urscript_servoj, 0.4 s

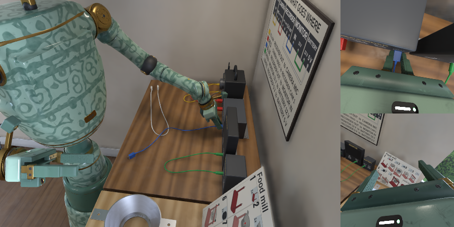R joints -14 41 21 141 -127 44 -58, 418 -272 1247, 87 49 -9, 44 -65 62, 110. L joints 25 32 -26 77 42 -73 58, 544 372 895, 47 14 -87, 32 -95 2, 20. Torso joints 473. Base. Camera 744 -469 1632, -38 69 -62, 89 46 -3
servoj([-0.2427, 0.7149, 0.3589, 2.4546, -2.2245, 0.7754, -1.0126]) # right
rq_move(0) # right
servoj([0.4348, 0.5591, -0.4548, 1.3441, 0.7271, -1.2793, 1.0079]) # left
rq_move(209) # left
set_torso([0.473])
set_base([0.000, 0.000, 0.0000])

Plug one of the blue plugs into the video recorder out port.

servoj([-0.2443, 0.7150, 0.3606, 2.4547, -2.2223, 0.7746, -1.0138]) # right
servoj([0.4323, 0.5574, -0.4546, 1.3472, 0.7258, -1.2810, 1.0131]) # left
rq_move(255) # left
set_base([0.000, 0.000, -0.0001])
